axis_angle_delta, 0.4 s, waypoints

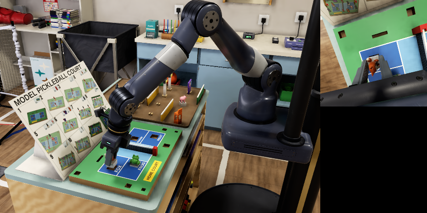R 503 385 60, 25 -1 -97, -4 -100 0, 27. Base. Camera 120 1118 656, 25 -86 -44, -96 -29 1

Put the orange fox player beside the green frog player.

position: 0.0 -0.2 0.0; gripper: 0.1
base: 0.0 0.0 0.0
